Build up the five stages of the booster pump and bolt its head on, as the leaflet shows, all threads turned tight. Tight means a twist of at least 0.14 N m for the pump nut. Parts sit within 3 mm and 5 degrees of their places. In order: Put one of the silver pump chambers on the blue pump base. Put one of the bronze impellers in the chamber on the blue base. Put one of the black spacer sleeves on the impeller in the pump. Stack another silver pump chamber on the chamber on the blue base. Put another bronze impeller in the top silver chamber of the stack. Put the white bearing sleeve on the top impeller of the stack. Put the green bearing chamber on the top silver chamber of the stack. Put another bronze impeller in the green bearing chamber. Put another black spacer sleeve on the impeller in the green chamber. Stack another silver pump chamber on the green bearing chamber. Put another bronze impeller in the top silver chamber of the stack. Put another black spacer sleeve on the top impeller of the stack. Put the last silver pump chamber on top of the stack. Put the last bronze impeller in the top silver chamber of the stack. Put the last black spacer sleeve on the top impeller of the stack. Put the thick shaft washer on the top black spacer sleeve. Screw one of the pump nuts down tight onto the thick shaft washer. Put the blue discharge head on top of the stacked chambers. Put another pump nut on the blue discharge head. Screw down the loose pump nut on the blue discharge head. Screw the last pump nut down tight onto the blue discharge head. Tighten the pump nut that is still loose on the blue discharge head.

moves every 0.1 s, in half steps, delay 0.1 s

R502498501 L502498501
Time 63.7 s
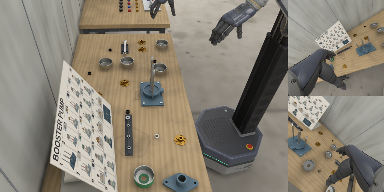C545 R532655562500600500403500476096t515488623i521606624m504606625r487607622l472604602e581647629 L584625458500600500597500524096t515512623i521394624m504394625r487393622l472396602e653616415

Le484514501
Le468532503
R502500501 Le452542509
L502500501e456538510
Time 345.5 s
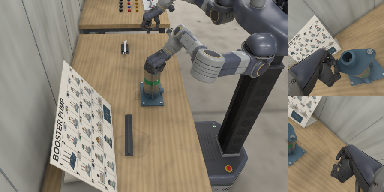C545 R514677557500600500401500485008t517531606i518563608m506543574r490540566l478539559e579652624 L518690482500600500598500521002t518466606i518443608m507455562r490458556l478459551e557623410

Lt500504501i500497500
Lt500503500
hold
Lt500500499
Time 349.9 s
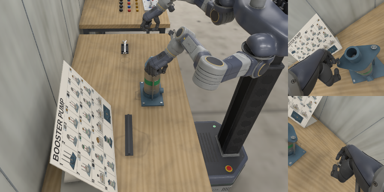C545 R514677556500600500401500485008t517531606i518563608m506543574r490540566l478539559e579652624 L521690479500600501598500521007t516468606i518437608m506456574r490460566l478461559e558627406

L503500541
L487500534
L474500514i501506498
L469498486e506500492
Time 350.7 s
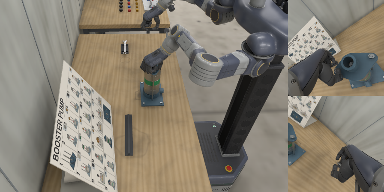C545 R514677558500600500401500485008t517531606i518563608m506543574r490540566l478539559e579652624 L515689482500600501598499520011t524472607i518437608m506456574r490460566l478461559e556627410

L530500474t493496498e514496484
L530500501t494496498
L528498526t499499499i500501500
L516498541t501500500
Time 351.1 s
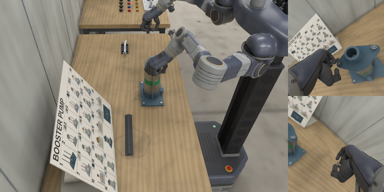C545 R514677556500600500401500485008t517531606i518563608m506543574r490540566l478539559e579652624 L521690479500600501598500521007t516469606i518436608m506456574r490460566l478461559e558626406

L503500541i500501500
L488500532
L473500510i501507498
L469498486i500503499e506500492
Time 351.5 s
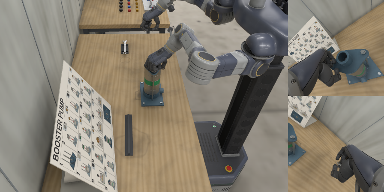C545 R514677557500600500401500485008t517531606i518563608m506543574r490540566l478539559e579652624 L519689486500600501598500520008t518469606i518436608m506456574r490460566l478461559e554627413

L475500469i500501500
L490502460
L502502457t498499500i500499500
L519502463
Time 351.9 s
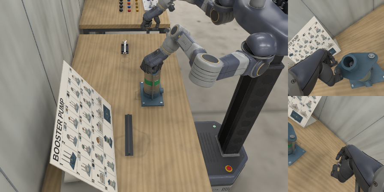C545 R514677558500600500401500485008t517531606i518563608m506543574r490540566l478539559e579652624 L515689482500600501598500519009t525471607i518437608m506456574r490460566l478461559e556627409

L532502473t490497499
L531500495t490496498e500492504
L527498523t497499499e484490526
L516500541t501500500e475498535
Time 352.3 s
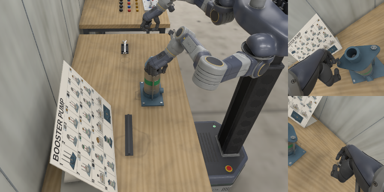C545 R514677556500600500401500485008t517531606i518563608m506543574r490540566l478539559e579652624 L521689479500600501598500521007t516468606i518437608m506456574r490460566l478461559e558627406

L505502542e476502533
L490500531i501505499
L481500509i501507498
L485498484
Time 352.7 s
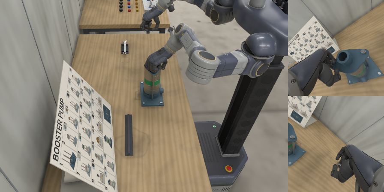C545 R514677557500600500401500485008t517531606i518563608m506543574r490540566l478539559e579652624 L520689485500600501598500521008t517469606i518435608m506456574r490460566l478461559e554626413

L498498471i500501500
L504498478
hold
hold
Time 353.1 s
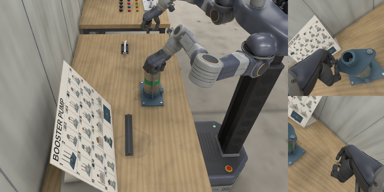C545 R514677557500600500401500485008t517531606i518563608m506543574r490540566l478539559e579652624 L518689482500600501598500520007t517469606i518437608m506456574r490460566l478461559e556627409

hold
hold
L517500497
L529500498
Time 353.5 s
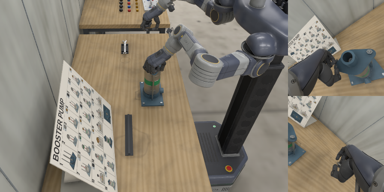C545 R514677557500600500401500485008t517531606i518563608m506543574r490540566l478539559e579652624 L519689482500600501598500520007t517469606i518437608m506456574r490460566l478461559e556627409

L522500515e493492515
L509502528
L490500526i501506498
L474500512i501507497
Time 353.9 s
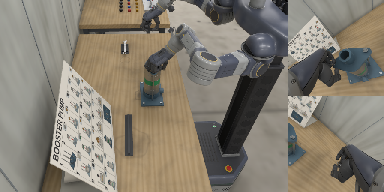C545 R514677556500600500401500485008t517531606i518563608m506543574r490540566l478539559e579652624 L521689484500600501598500521009t517469606i517433609m506456574r490460566l478461559e555626412

L469500490i501504498
L474502470i500501500
L488502459i500499501
L502502457e524496467
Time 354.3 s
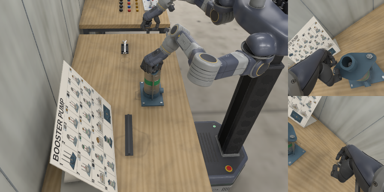C545 R514677557500600500401500485008t517531606i518563608m506543574r490540566l478539559e579652624 L515690484501600501598499520008t519470607i518438607m506456574r490460566l478461559e555628411

L519502463
L533502471t490497499
L535502492t489497498
L528498522t496499499
